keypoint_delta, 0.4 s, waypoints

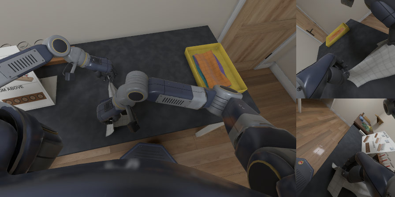R -142 529 155, -1 100 1, -98 -1 -20, 0, tips 16 42 123, 21 56 125, 4 51 126, -13 48 121, -27 51 109. L -187 529 352, 0 100 0, -98 0 -21, 0, tips 17 -44 122, 22 -58 125, 4 -59 125, -12 -54 121, -28 -56 110. Base. Head 6 64. Camera 652, 0 90 43, 100 0 0

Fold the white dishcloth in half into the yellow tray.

R499456501500501499500501499t501517493i499492497m500494497r500500500l500500500 L500457500500499500500499500t501488495i499511496m500503499r500500500l500500500 B500500500 E500500
